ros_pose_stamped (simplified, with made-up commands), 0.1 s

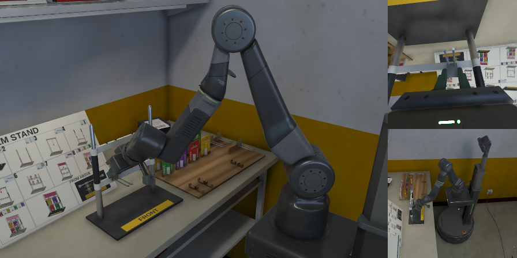R 568 248 149, 71 -4 -70, 6 100 0, 25. Base. Camera -225 886 708, 56 -73 -38, -79 -61 1
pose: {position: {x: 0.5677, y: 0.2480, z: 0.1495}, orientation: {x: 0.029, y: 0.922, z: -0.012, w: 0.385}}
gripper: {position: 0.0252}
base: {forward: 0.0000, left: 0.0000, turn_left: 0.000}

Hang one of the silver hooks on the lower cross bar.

pose: {position: {x: 0.5675, y: 0.2482, z: 0.1489}, orientation: {x: 0.029, y: 0.924, z: -0.012, w: 0.381}}
gripper: {position: 0.0402}
base: {forward: 0.0000, left: 0.0001, turn_left: 0.000}
